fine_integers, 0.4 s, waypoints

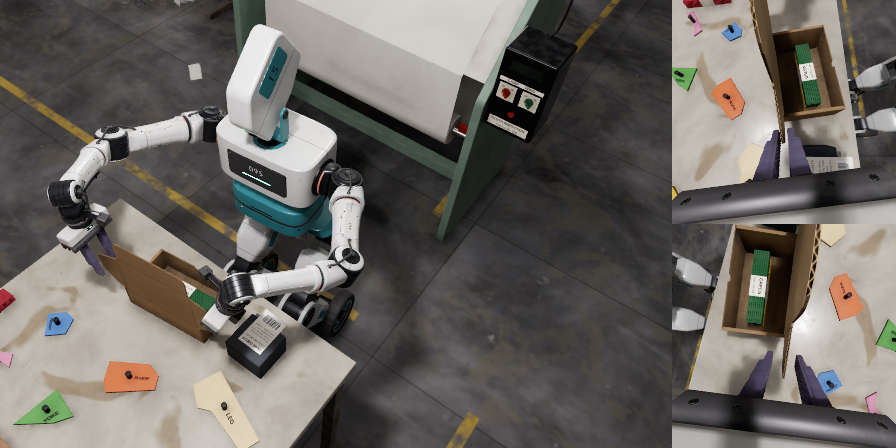R 580 -186 161, 1 19 -98, 100 1 1, 40. L 570 162 157, 2 -39 -92, -100 -3 -1, 13. Base. Camera 1090 759 1513, -56 -29 -78, -51 86 5
57985,-18643,16074,-21167,-21327,-2097,4027,57005,16158,15687,20349,-19791,4192,1347,0,0,0

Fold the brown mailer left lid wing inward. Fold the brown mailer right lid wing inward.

57934,-18699,16137,-21037,-21347,-2158,27,56954,16201,15684,20340,-19785,4223,22,28,-1,2
